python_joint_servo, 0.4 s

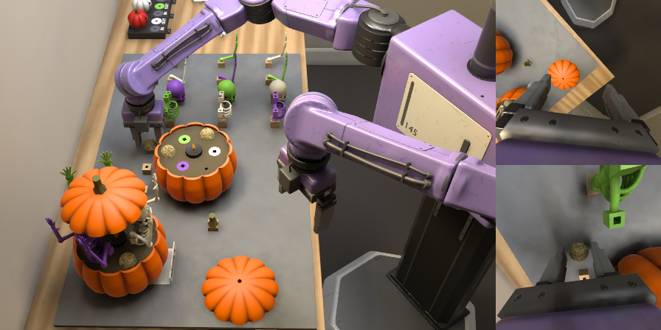R joints 94 70 65 72 -57 -84 -33, 510 -541 45, 0 0 -100, -83 55 0, 45. L joints 128 14 72 95 97 97 -137, 424 -24 292, 0 0 -100, 0 100 0, 94. Torso joints 769. Base. Camera 817 428 1100, -34 -55 -76, -84 54 -2
right.servo_j([1.646, 1.226, 1.130, 1.252, -1.003, -1.459, -0.570])
right.gripper.move(0.045)
left.servo_j([2.241, 0.240, 1.256, 1.666, 1.698, 1.692, -2.387])
left.gripper.move(0.094)
torso.move(0.769)
base.move(0.000, 0.000, 0.000)

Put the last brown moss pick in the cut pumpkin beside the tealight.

right.servo_j([1.640, 1.223, 1.127, 1.248, -1.004, -1.447, -0.568])
right.gripper.move(0.028)
